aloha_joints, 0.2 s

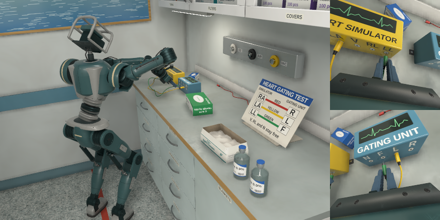R joints -33 121 24 132 -125 69 116, 446 -362 59, 56 -37 -74, -65 -75 -11, 10. L joints 87 -12 -85 54 -112 53 31, 593 -217 58, 48 -49 -73, -65 -75 8, 11. Torso joints 319. Base. Camera -1328 -1351 722, 79 48 -39, 50 -86 -6
[1.513, -0.202, -1.482, 0.935, -1.962, 0.920, 0.540, 0.10, -0.578, 2.104, 0.411, 2.301, -2.176, 1.212, 2.030, 0.09, 0.319, 0.000, 0.000, 0.000]

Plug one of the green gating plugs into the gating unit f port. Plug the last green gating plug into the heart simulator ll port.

[1.512, -0.229, -1.476, 0.882, -1.951, 0.910, 0.508, 0.00, -0.579, 2.103, 0.410, 2.299, -2.176, 1.211, 2.029, 0.00, 0.319, 0.000, 0.000, 0.000]
